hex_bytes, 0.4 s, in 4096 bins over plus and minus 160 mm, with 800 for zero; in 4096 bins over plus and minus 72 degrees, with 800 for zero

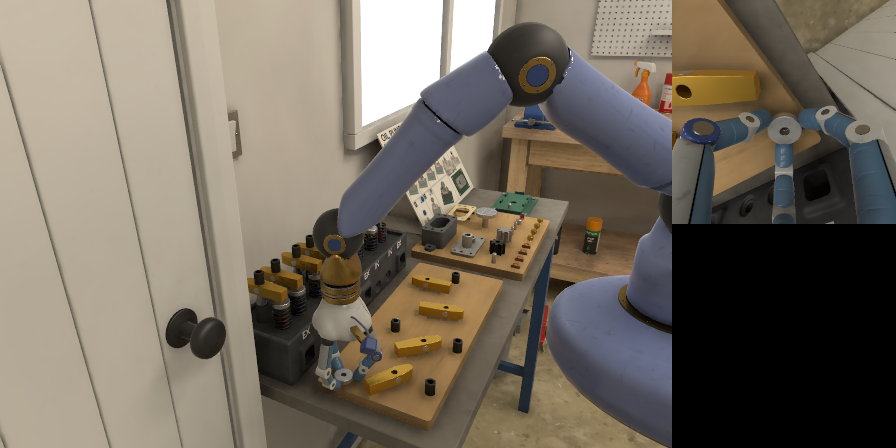R -6 560 671, 0 100 1, -100 0 9, 28, tips 0 -22 146, 20 12 146, -18 11 145. Base. Camera 594, -1 40 92, 100 3 0

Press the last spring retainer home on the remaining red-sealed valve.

7FE7FA7B6800800800ECB8008267FA7D07E37F28277E97F5800800800
